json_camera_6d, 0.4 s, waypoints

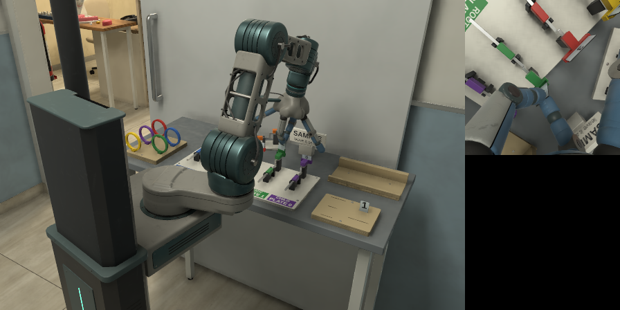R 163 -52 1348, -15 83 54, 52 -40 75, 0, tips 0 -7 156, 123 0 139, 0 7 157, -126 0 136. Base. Camera 682, 1 -89 -45
{"arm": {"position": [0.163, -0.052, 1.348], "rotation": [-0.839, -0.394, 0.375, 0.523, -0.400, 0.753], "gripper": 0.000, "thumb": [0.000, -0.007, 0.156], "index": [0.123, 0.000, 0.139], "middle": [0.000, 0.007, 0.157], "ring": [-0.126, 0.000, 0.136]}, "base": [0.000, 0.000, 0.000]}

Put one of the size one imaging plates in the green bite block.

{"arm": {"position": [0.164, -0.043, 1.353], "rotation": [-0.840, -0.393, 0.374, 0.523, -0.401, 0.752], "gripper": 0.000, "thumb": [0.000, 0.014, 0.143], "index": [0.123, 0.000, 0.139], "middle": [0.000, -0.026, 0.129], "ring": [-0.127, 0.000, 0.136]}, "base": [0.000, 0.000, 0.000]}
